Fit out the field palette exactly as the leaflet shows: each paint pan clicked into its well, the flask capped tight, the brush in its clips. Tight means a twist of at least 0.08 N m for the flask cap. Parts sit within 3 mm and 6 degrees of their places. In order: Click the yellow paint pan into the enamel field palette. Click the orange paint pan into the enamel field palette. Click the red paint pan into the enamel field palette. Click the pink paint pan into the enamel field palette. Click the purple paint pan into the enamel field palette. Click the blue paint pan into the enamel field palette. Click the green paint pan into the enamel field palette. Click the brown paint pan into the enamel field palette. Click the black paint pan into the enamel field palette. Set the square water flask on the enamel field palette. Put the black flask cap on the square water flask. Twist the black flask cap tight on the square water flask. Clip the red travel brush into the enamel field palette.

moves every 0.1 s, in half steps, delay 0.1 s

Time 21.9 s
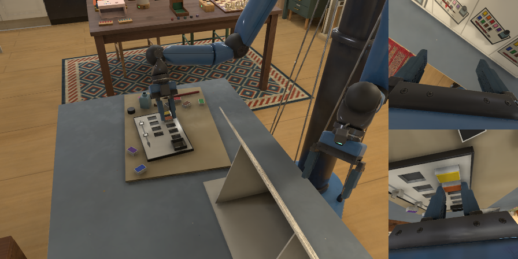C539 R474668474519584449593501536031e538621532 L581650378471587460431511572094e640632462

hold
hold
R502498501501500498510
R502498501501500498505
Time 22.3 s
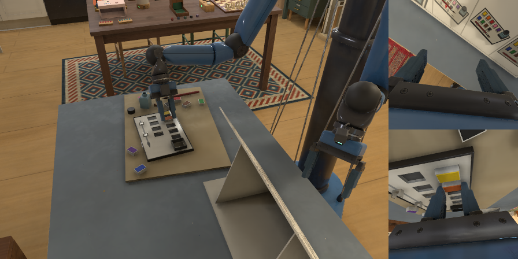C539 R474668474519584449593501536031e537621532 L581650378471587460431511572094e640632462

hold
hold
R501486503503504499500
R501464509505512498500
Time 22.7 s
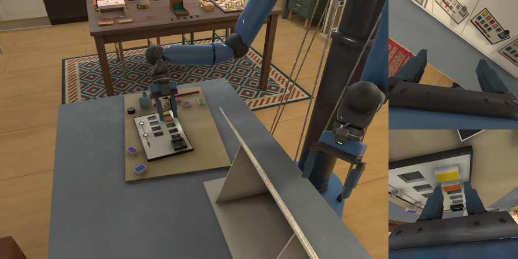C539 R474667474520584449593500536041e537621532 L581650378471587460431511572094e640632462

R503460520511528498500
R506480538520548497500
R509496548523562495500
R508500550520568497500
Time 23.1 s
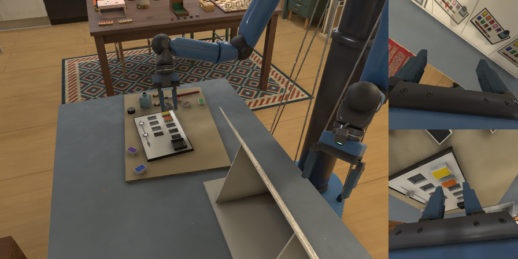C539 R475661480508589455600495508036e542624534 L581650378471587460431511572094e640632462

R505500551518570498500
R505500551515570501500
R505500551511570504500
R507500551506572506500
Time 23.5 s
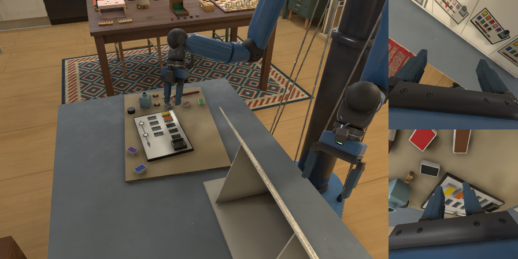C539 R476661491487594468589497455036e554628538 L581650378471587460431511572094e640632462

R507498551501572509500
R507496551498570512500
R506496549495570513500
R506498549492568516500
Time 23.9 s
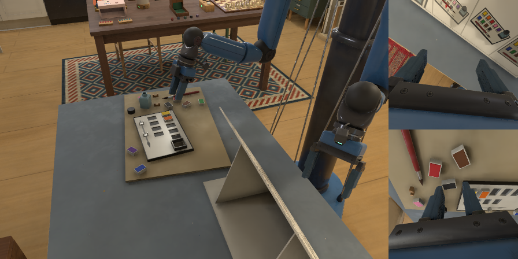C539 R478660503466592482552503415036e566631542 L581650378471587460431511572094e640632462

R506502543490558516500
R506508532492542512500
R502508518495524507500
R500504506
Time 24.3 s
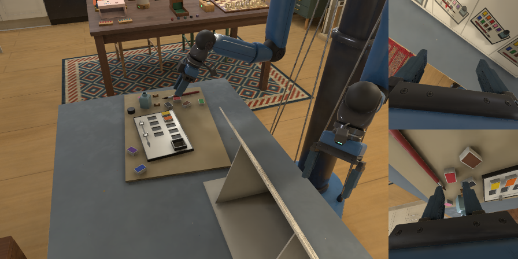C539 R479661511452587492516500401036e577632547 L581650379471587460431511572094e640632462

R499502502
hold
hold
R494518498500500500495
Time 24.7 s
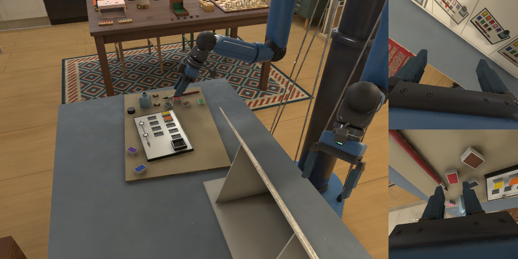C539 R479661512451587493514500401036e578632547 L581650378471587460431511572094e640632462

R491534497
R491532497
R492524499
R496512501
